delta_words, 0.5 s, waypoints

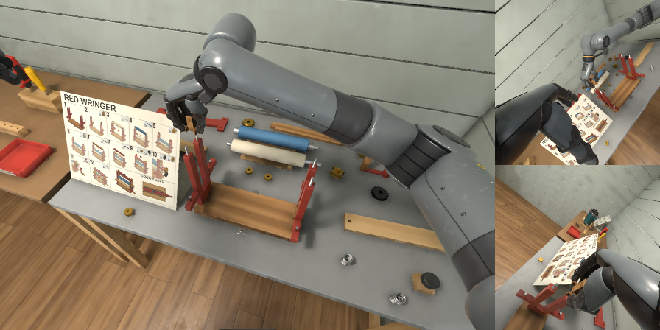R -132 362 415, -2 100 1, -94 -2 35, 23, tips 15 23 124, 25 63 125, 6 62 124, -14 61 121. L -350 162 243, 1 100 1, -57 1 -82, 96, tips 17 13 122, 29 -106 123, 6 -107 125, -18 -107 121. Base. Head 0 50. Camera 687, 0 77 64, 100 0 0

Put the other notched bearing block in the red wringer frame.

R left 14 down 46 near 5 ccw 6 close 15t500515497i500494498m500496499r500496499 L right 0 B500500500
